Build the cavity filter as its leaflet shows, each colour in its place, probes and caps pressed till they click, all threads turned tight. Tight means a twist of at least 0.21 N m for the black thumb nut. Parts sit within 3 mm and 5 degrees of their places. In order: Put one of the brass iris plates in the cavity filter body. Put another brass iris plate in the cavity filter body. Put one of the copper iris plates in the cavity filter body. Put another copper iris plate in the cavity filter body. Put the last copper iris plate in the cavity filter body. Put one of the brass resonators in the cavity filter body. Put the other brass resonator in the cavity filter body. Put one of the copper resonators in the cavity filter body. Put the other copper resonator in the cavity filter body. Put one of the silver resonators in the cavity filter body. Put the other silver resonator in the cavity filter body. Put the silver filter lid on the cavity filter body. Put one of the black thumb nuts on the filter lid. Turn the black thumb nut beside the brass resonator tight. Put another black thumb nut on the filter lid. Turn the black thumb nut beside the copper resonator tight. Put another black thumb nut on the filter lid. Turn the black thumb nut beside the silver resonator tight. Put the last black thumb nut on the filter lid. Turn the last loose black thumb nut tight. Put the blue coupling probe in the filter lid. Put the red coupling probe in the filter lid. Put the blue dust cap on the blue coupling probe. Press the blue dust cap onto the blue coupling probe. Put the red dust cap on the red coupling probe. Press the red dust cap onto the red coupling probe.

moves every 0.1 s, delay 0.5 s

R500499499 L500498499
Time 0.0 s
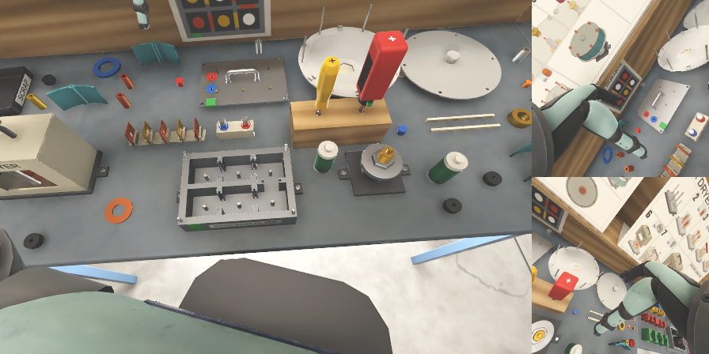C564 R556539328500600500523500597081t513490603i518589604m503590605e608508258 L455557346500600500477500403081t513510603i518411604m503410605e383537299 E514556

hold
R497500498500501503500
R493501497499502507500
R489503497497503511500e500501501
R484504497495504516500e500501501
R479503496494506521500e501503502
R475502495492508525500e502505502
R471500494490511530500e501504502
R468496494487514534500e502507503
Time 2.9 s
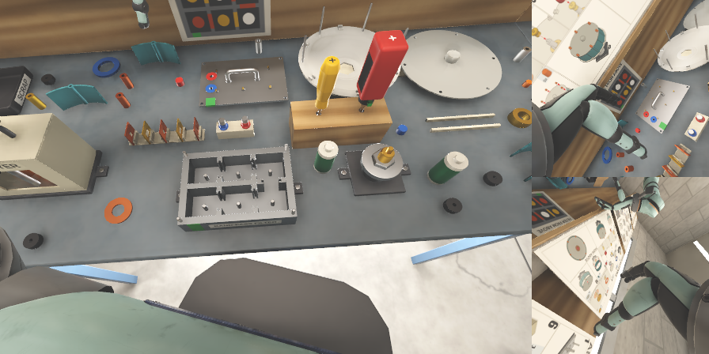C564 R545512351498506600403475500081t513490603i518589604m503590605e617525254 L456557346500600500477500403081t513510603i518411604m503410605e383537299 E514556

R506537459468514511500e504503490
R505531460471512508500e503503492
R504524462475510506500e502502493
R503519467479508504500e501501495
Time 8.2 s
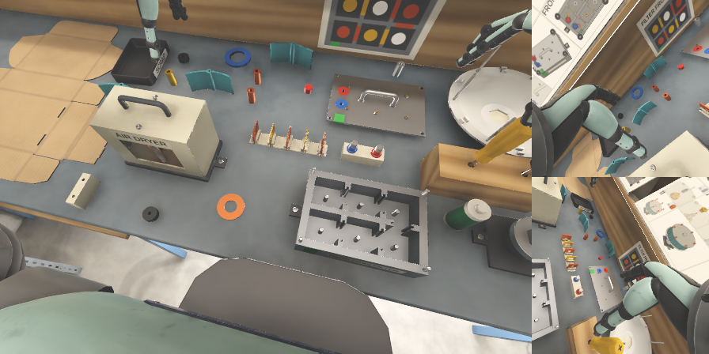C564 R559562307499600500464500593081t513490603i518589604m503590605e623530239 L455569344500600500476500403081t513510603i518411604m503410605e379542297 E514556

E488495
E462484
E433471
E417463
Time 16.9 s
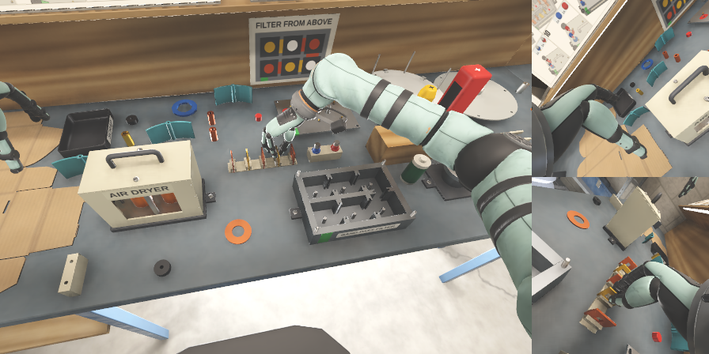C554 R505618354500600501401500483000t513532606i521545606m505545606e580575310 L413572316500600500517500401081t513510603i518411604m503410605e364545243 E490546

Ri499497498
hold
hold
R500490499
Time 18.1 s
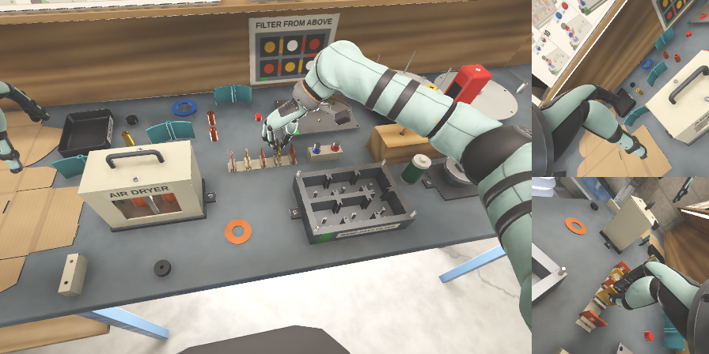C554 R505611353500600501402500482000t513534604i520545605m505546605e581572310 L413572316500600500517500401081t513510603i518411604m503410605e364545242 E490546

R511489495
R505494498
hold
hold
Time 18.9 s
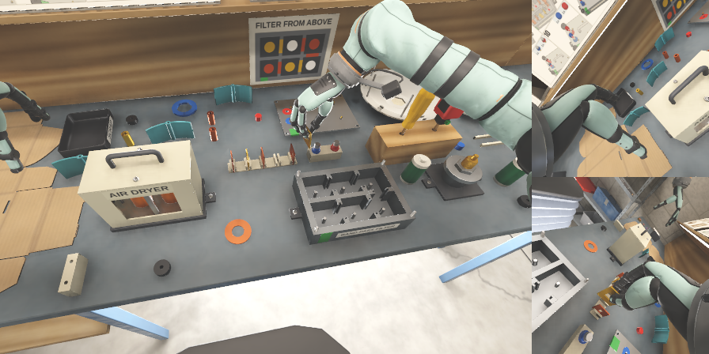C554 R519596348500600500403500475000t513534604i520545605m505546605e592563307 L413572316500600500517500401081t513510603i518411604m503410605e364545243 E490546

B490498500
hold
hold
hold
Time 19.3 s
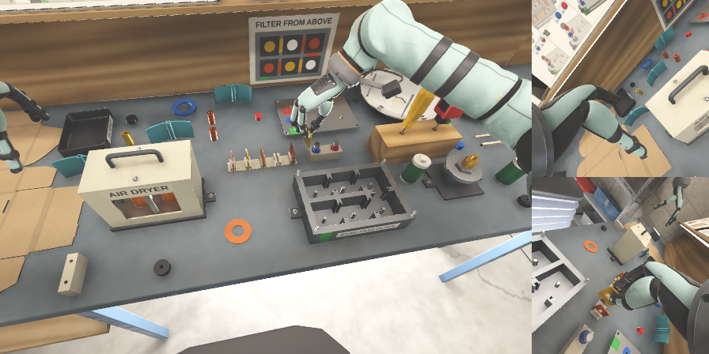C554 R519596348500600499403500475000t513534604i520545605m505546605e592562306 L413572316500600500517500401081t513510603i518411604m503410605e364545242 E490546

hold
hold
hold
hold
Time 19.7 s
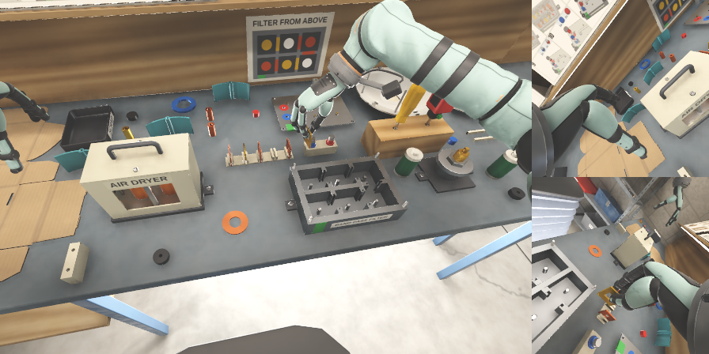C553 R518596349500600500403500475000t513534604i520545605m505546605e591563309 L413572317500600501517501402081t513510603i518411604m503410605e363545244 E490546

hold
hold
R506506490500500494500
R513513477500500488500
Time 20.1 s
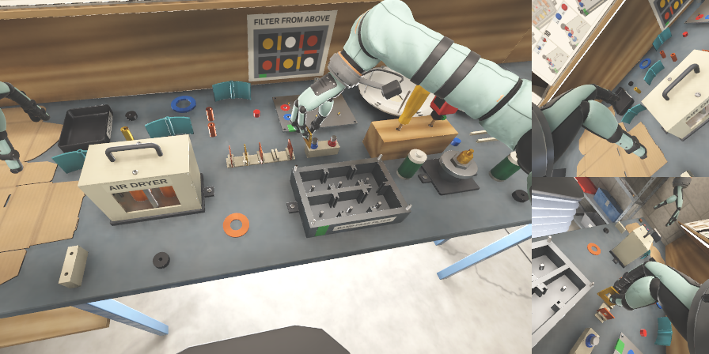C554 R519596348500600499403500475000t513534604i520545605m505546605e592562306 L413572316500600500517500401081t513510603i518411604m503410605e364545242 E490546

R518516470501500485500
R519518469501499485500
R515514476500499488500
R509509485499500491500
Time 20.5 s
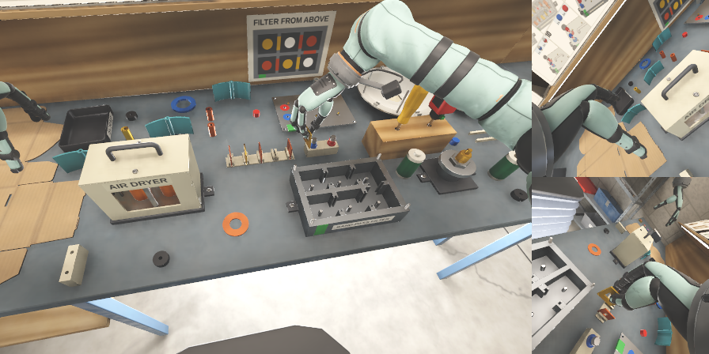C554 R519597347501600499403501475000t513534604i520545605m505546605e592563307 L413572316500600500517500401081t513510603i518411604m503410605e364545242 E490546

R504504493
hold
R501499498
hold
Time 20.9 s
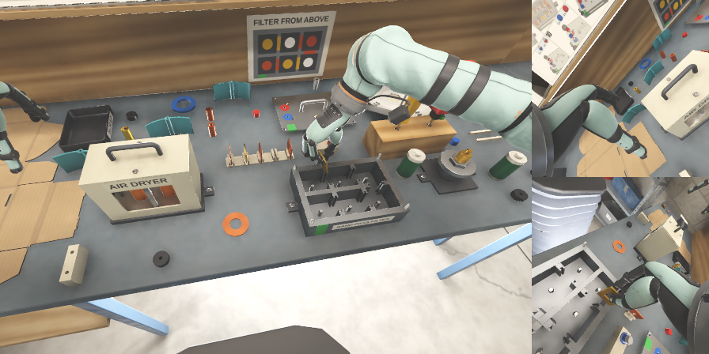C554 R527605336523597501406522474000t513534604i520545605m505546605e598560303 L413572316500600500517500401081t513510603i518411604m503410605e364545243 E490546

hold
R500498499
hold
hold
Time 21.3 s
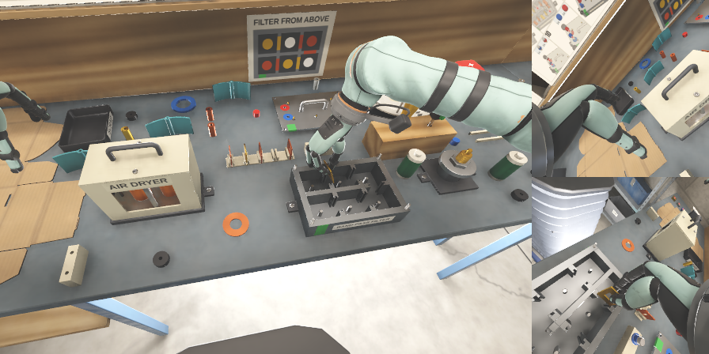C554 R529606333528596500407527474000t513534604i520545605m505546605e599560302 L413572316500600500517500401081t513510603i518411604m503410605e364545243 E490546

R502500499504500500500
R503501499507500500500
R501501499505500500500
R498502500
R497502501t502508498
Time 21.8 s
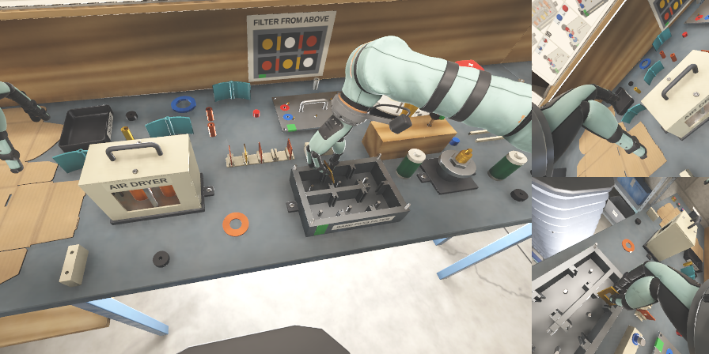C554 R529606333528596500407527474000t513534604i520545605m505546605e599560302 L413572316500600500517500401081t513510603i518411604m503410605e364545243 E490546

R497501502500501501500
R498501501500502503500
R501500499501504506500
R504499499501505510500
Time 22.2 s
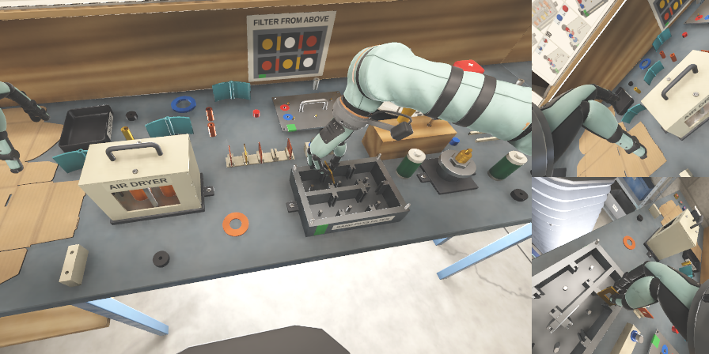C554 R529607333528596507407529476000t513534604i520545605m505546605e600560301 L413572316500600500517500401081t513510603i518411604m503410605e364545243 E490546

R507499499501505513500
R507500498501503512500
R505500498502501509500
R503499499501500505500
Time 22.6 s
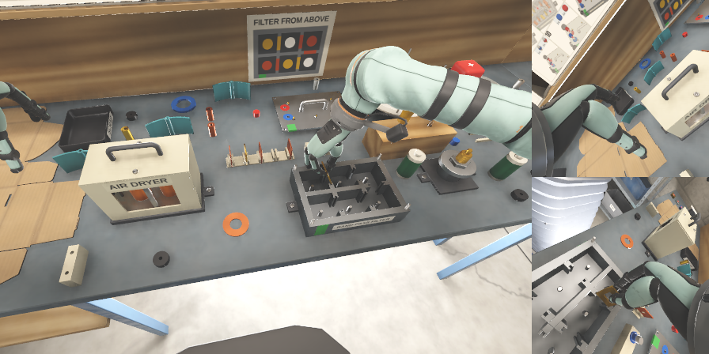C554 R528609334525597506406526478000t514534605i520546605m505546605e600561301 L413572316500600500517500401081t513510603i518411604m503410605e364545243 E490546

hold
hold
hold
hold
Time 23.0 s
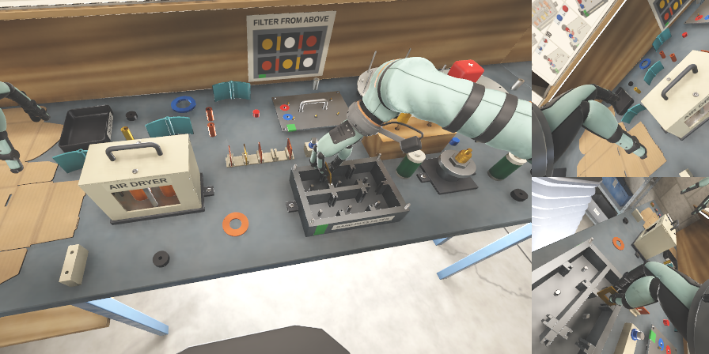C554 R530609334509599506402510484000t513534605i520546605m505546605e606564295 L413572316500600500517500401081t513510603i518411604m503410605e364545243 E490546

hold
hold
R503503499501499508500
R506507499501499514500
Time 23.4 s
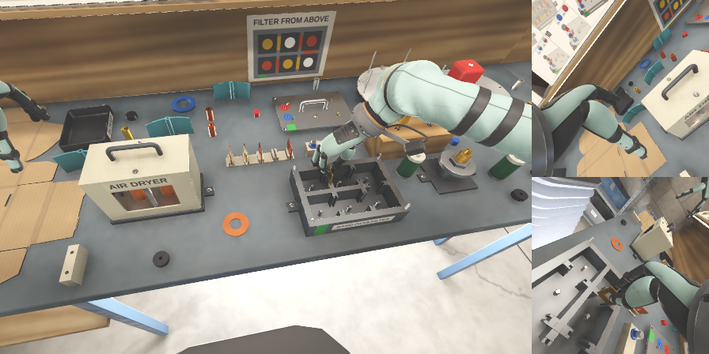C554 R530609334506600507402507484000t513534605i520546605m505546605e608565293 L413572316500600500517500401081t513510603i518411604m503410605e364545243 E490546

R505511499501500510500
R502515499
R500514499500500500500
R500510499
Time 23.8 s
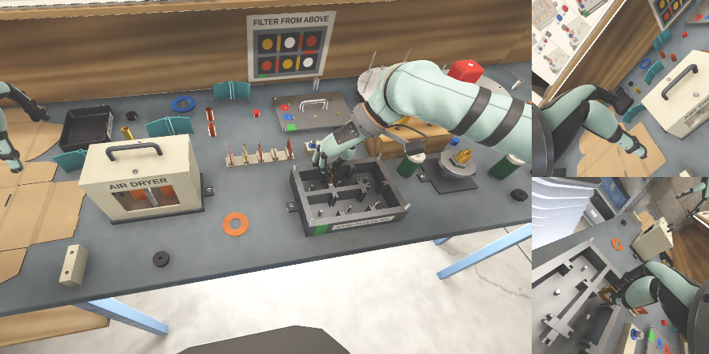C554 R530609334504600507401505484000t513534605i520546605m505546605e608565293 L413572316500600500517500401081t513510603i518411604m503410605e364545243 E490546

R500505499
hold
hold
hold
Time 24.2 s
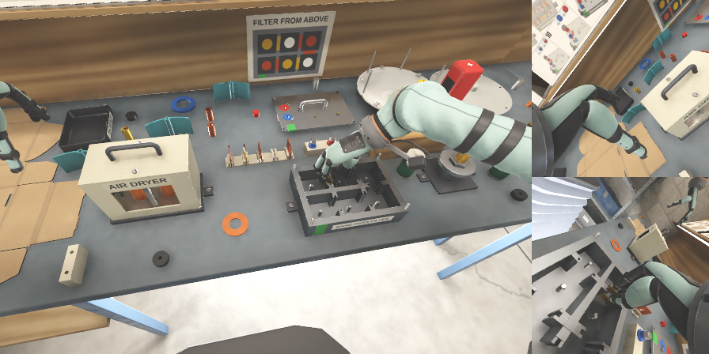C554 R531615334492599508402494483000t513534605i520546605m505546605e611570288 L413572316500600500517500401081t513510603i518411604m503410605e364545243 E490546

Rt500506497i500497499m500498499
Rt500502499i500499500m500499500
Rt500499500i500501500m500501500
Rt500499500i499501500
Rt500498500i500502500m500502500
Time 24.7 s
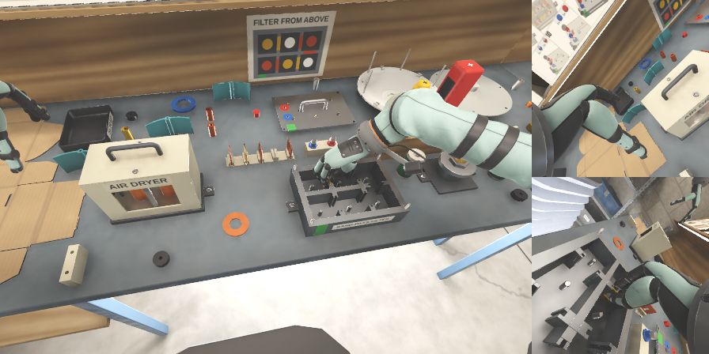C554 R532618334493599508402494483000t513534604i520546605m505546605e611572288 L413572316500600500517500401081t513510603i518411604m503410605e364545243 E490546

Rt500498500i500503500m500503500
Rt500493500i500506500m500506500
Rt500494500i500505500m500505500
Ri500503500m500503500
R500498499
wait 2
R500497499
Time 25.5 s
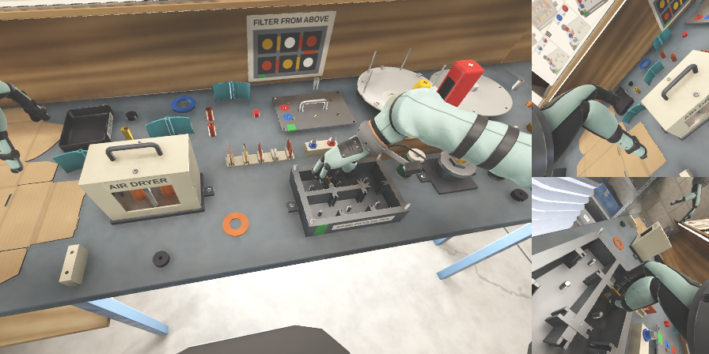C554 R532618334493599508402494483007t513530605i520549605m505550605e611572288 L413572316500600500517500401081t513510603i518411604m503410605e364545243 E490546

R500492499
R500487499
R500488499
R501491499
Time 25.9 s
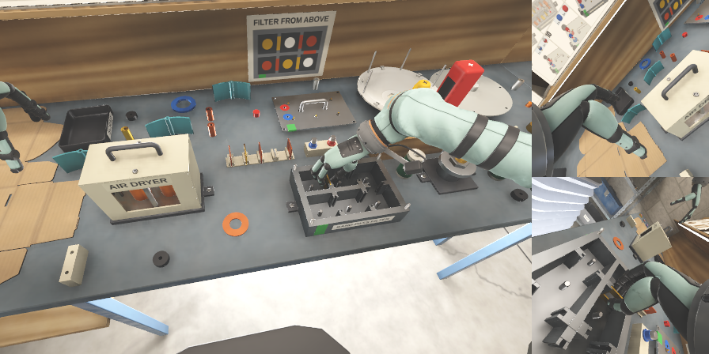C554 R532618334493599508402494483014t513526605i520552605m505553605e611572288 L413572316500600500517500401081t513510603i518411604m503410605e364545243 E490546

R501494499
R500497499
hold
hold
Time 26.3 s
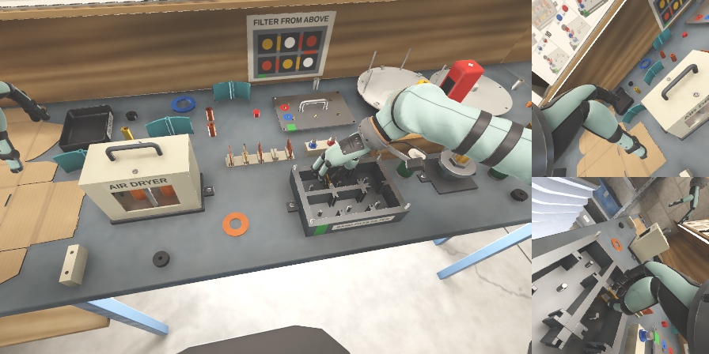C554 R531615334493599508402494483014t513526605i520552605m505553605e611570288 L413572316500600500517500401081t513510603i518411604m503410605e364545243 E490546

R491490504
R481482510499500499500
R470480516498500498500
R461482520498499498500
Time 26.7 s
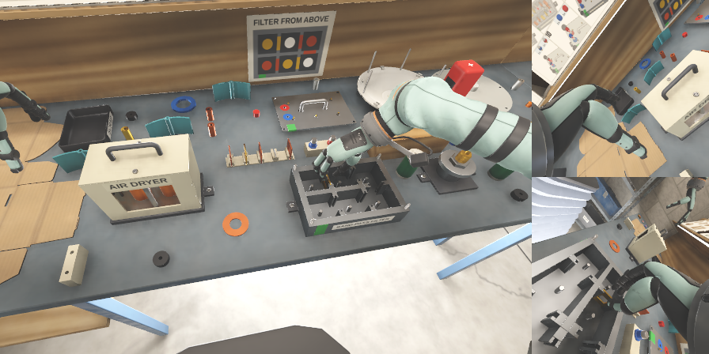C554 R532613334493599508402494483014t513526605i520552605m505553605e611569288 L413572316500600500517500401081t513510603i518411604m503410605e364545243 E490546

R455489520498499498500
R453496519498500498500
R453503518499500498500
R453508516499500499500
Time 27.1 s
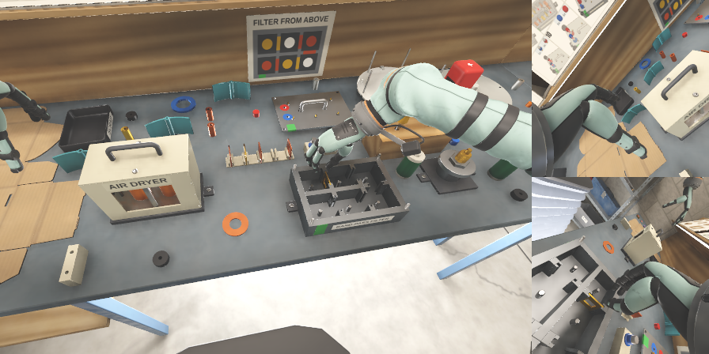C554 R526608337494600507402495483014t513526605i520552605m505553605e608568292 L413572316500600500517500402081t513510603i518411604m503410605e364545243 E490546

R457512515499500499500
R464514513499500499500
R475512509500500499500
R486509505
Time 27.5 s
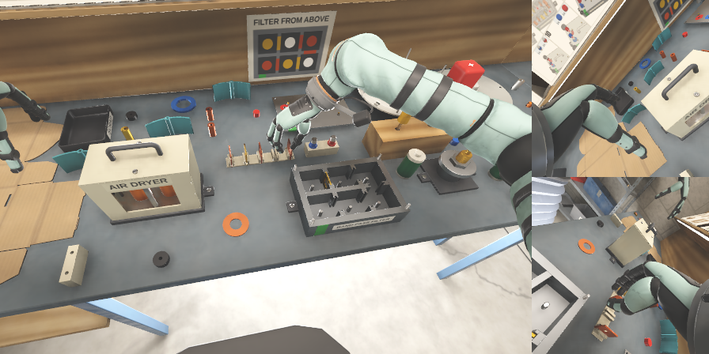C554 R506605346497600502402498482014t513526605i520552605m505553605e590569307 L413572316500600500517500402081t513510603i518411604m503410605e364545243 E490546

R495505502
hold
R502499500500500500500
hold
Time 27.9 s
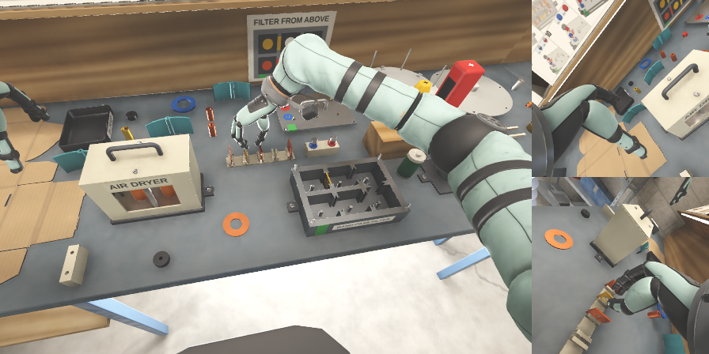C554 R488611353500600499402500482014t513526605i520552605m505553605e570571314 L413572316500600500517500402081t513510603i518411604m503410605e365545242 E490546

R501498499
hold
hold
hold
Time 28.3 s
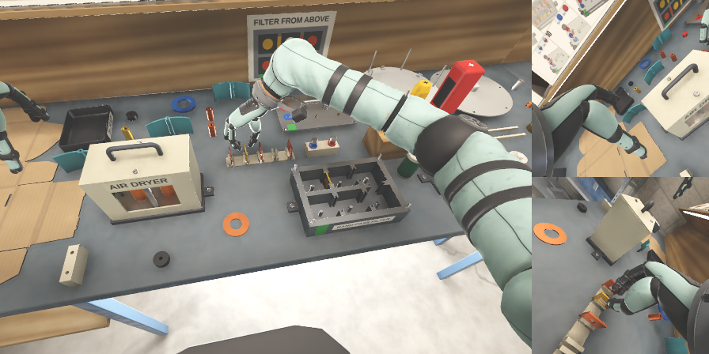C554 R486613354500600500402500482014t513526605i520552605m505553605e564572315 L413572316500600500517500401081t513510603i518411604m503410605e364545242 E490546

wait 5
R502505499
R502511499500501501500
R501510499
R501507499
R501504498
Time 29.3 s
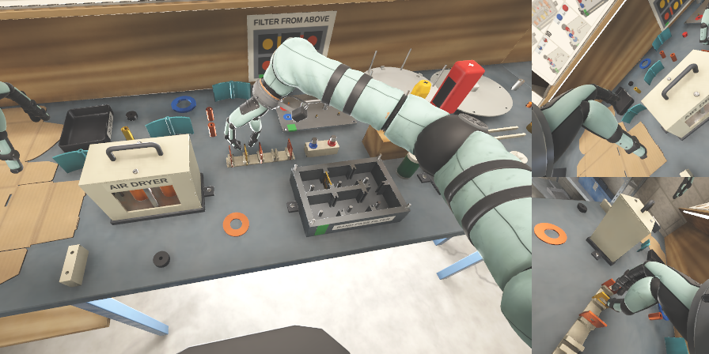C554 R486613354500600500402500482014t513526605i520552605m505553605e564572315 L413572316500600500517500401081t513510603i518411604m503410605e364545242 E490546

hold
hold
Rt500503500i500497500m500497500
Rt500505500i500495500m500495500
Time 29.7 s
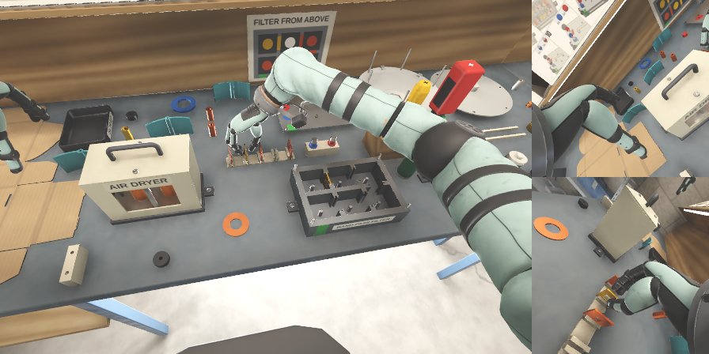C554 R486617354499600500402499483014t513526605i520552605m505553605e564574314 L413572316500600500517500401081t513510603i518411604m503410605e364545242 E490546

Rt500505500i500495500
Rt500505500i500494500m500495500
Rt500505500i500494500m500495500
Rt499505500i500494500m500495500
Rt500502500i500497500m500499500
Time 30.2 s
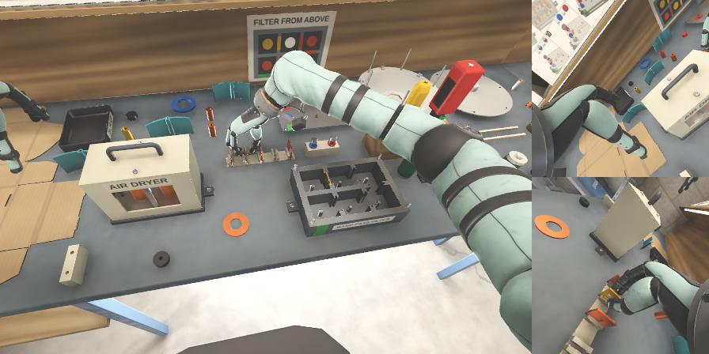C554 R486618354500600500402500482012t513527605i520551605m505552605e565575314 L413572316500600500517500401081t513510603i518411604m503410605e364545242 E490546

Rt500505498i499497499m500499499
Rt501510496i498496498m499497498
Rt501512495i498495497m499496497
hold
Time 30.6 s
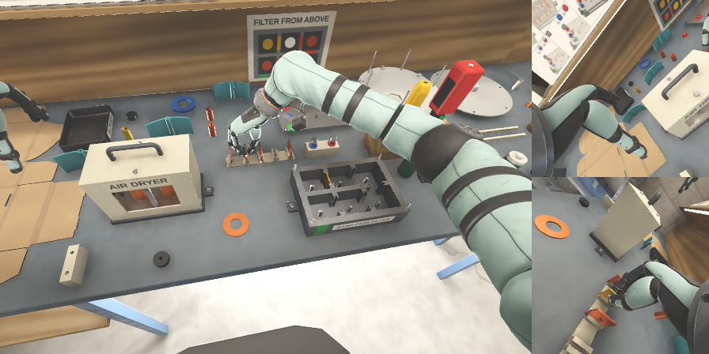C554 R486618354500600500402499482001t513532605i520545606m505546606e565575314 L413572316500600500517500401081t513510603i518411604m503410605e364545242 E490546

R501497499i498493497m500494497
R501489499t501509497m500495498
R502480499i499493498
R506474496500500499500
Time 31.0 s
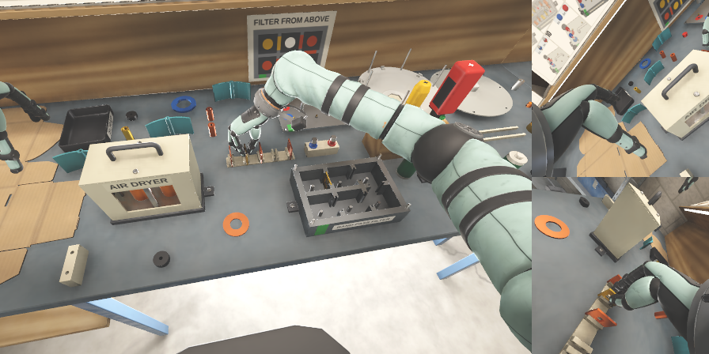C554 R486618354500600500402500483000t513533604i520545606m505545605e565575314 L413572316500600500517500401081t513510603i518411604m503410605e364545242 E490546

R511470491500500497500i499494498
R522470485500499495500
R534471480500498495500t502509497
R542478476499498495500
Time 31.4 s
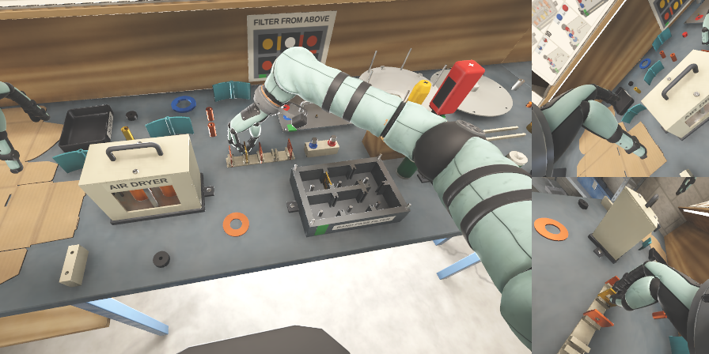C554 R486615354499600500402499482000t513534604i520544605m505545605e565574314 L413572316500600500517500401081t513510603i518411604m503410605e364545242 E490546

R545485475499498494500
R546492475499498494500
R547497474499498494500
R547501473499498494500
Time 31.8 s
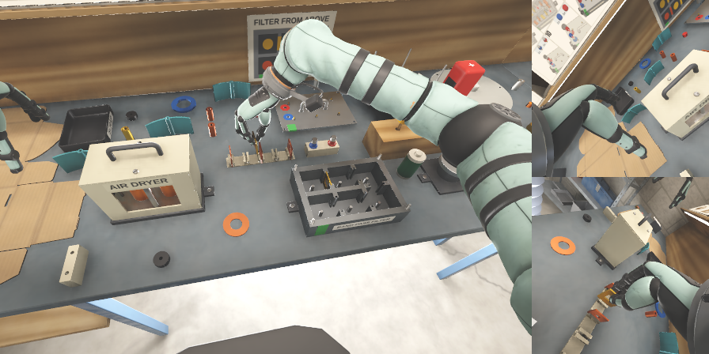C554 R494603349505600500402505482000t513533604i520544606m505545605e571567315 L413572316500600500517500401081t513510603i518411604m503410605e365545242 E490546

R546503473499499494500
R546507473498499494500
R545510474498498493500
R540511476499498494500
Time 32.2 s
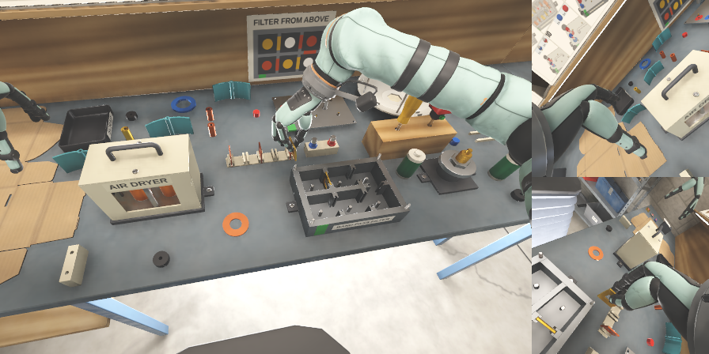C554 R513598339513599501403513479000t513533604i520544606m505545605e589560309 L413572316500600500517500401081t513510603i518411604m503410605e364545242 E490546

R534512480500499495500
R525510486499499496500
R515505491499499498500
R507502495
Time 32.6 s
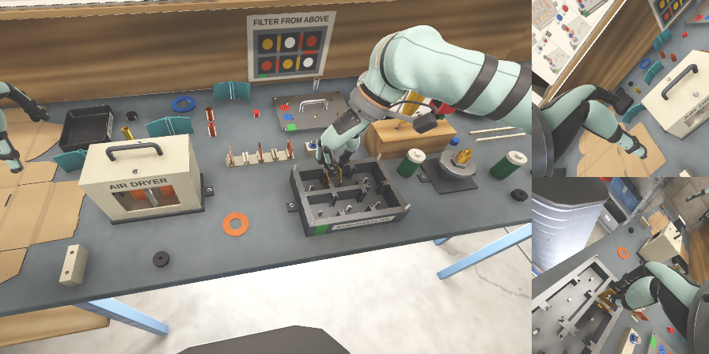C554 R534600327522598500405521477000t513533604i520544606m505545605e605556298 L413572316500600500517500401081t513510603i518411604m503410605e364545243 E490546

hold
hold
hold
hold
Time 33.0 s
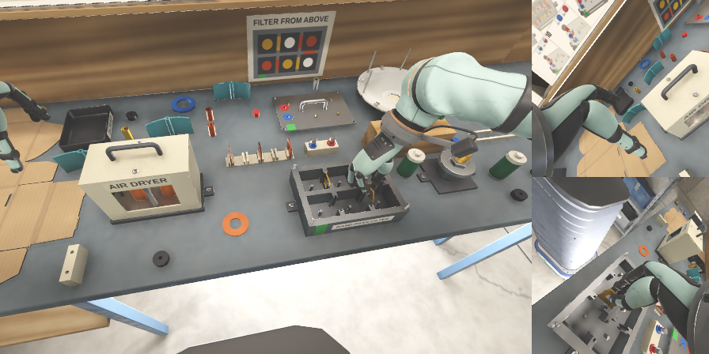C554 R547605320528596500407527475000t513533604i520544606m505545605e614552287 L413572316500600500517500401081t513510603i518411604m503410605e364545243 E490546

hold
Rm500496499
hold
hold
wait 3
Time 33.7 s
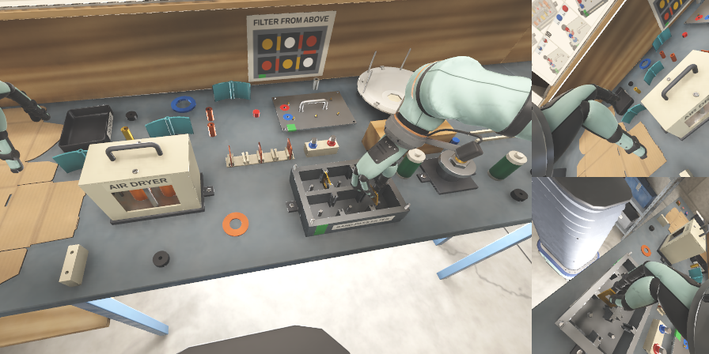C554 R548606319528596500407527475000t513533604i520544606m505545605e615552285 L413572316500600500517500401081t513510603i518411604m503410605e364545243 E490546

R500500499504502499500
R499501499507504498500
R498501499505503499500
R498502500
R497502501
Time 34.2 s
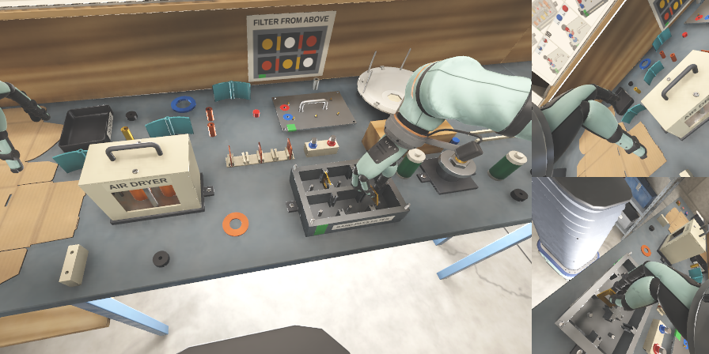C554 R548606319528596500407527475000t513533604i520544606m506545606e615552285 L413572316500600500517500401081t513510603i518411604m503410605e364545243 E490546

R497502502
R498501501500502503500
R500500499501504506500
R504499498501505510500
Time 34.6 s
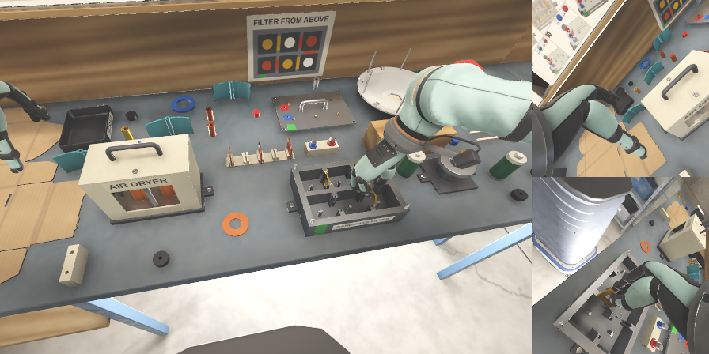C554 R547607320530595506407530480000t513533604i520544606m506545606e616551285 L413572316500600500517500401081t513510603i518411604m503410605e364545243 E490546

R507499498501505513500
R507499499502503512500
R505499499502501509500
R503499499501500505500
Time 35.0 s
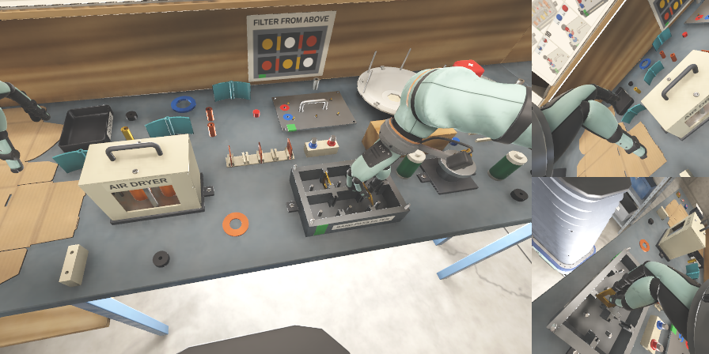C554 R546608320528596505406529481000t513533604i520544606m506545606e616553285 L413572316500600500517500401081t513510603i518411604m503410605e364545243 E490546

R501499499
hold
hold
hold
